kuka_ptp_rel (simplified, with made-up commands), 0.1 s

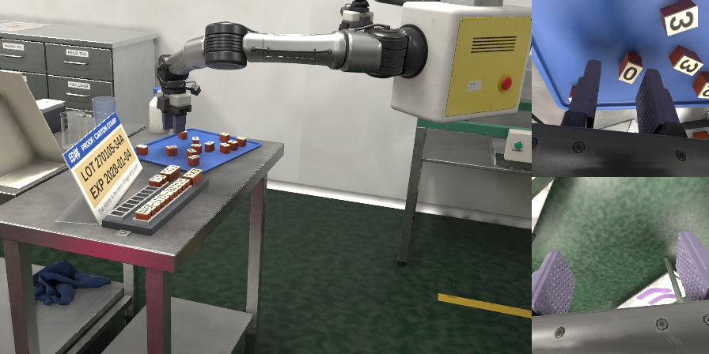R joints 101 27 -89 88 100 -97 62, 561 -108 301, 0 0 -100, 0 -100 0, 94. L joints 95 68 -115 75 97 -71 112, 518 573 84, 0 0 -100, -96 -28 0, 35. Torso joints 337. Base. Camera -1077 1242 572, 80 -50 -35, -51 -86 5

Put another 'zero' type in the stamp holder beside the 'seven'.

L: PTP_REL {A1 -1.44, A2 -4.03, A3 1.27, A4 -4.42, A5 1.01, A6 -0.16, A7 -2.64}
